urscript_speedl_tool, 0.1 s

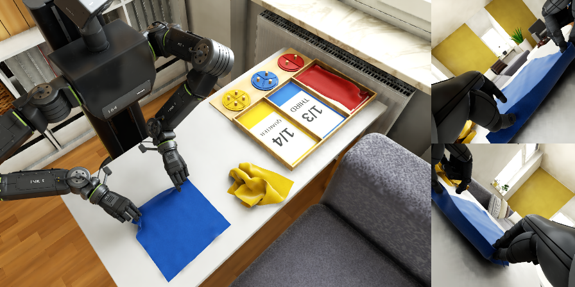R -286 889 368, 44 87 -24, 76 -50 -41, 0, tips 13 33 106, 22 40 105, 5 40 107, -8 36 47, -18 35 43. L -165 886 467, 20 87 -45, -34 49 80, 12, tips 13 -22 104, 12 -57 105, 6 -37 62, -8 -34 55, -18 -33 50. Base. Camera 926, -4 81 58, 100 5 0

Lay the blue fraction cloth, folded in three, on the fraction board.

speedl(in_tool([0.000, 0.000, 0.000, 0.00, 0.00, 0.00]), a=5) # right
rq_move(253) # right
set_thumb([0.000, 0.000, 0.000]) # right
set_index([0.000, 0.000, 0.000]) # right
set_middle([0.000, 0.000, 0.000]) # right
set_ring([0.000, 0.000, 0.000]) # right
set_little([0.000, 0.000, 0.000]) # right
speedl(in_tool([-0.009, -0.009, -0.003, 0.00, 0.00, 0.00]), a=5) # left
rq_move(217) # left
set_thumb([0.000, 0.000, 0.000]) # left
set_index([0.000, 0.000, 0.000]) # left
set_middle([0.000, 0.000, 0.000]) # left
set_ring([0.000, 0.000, 0.000]) # left
set_little([0.000, 0.000, 0.000]) # left
set_base([0.000, 0.000, 0.00])
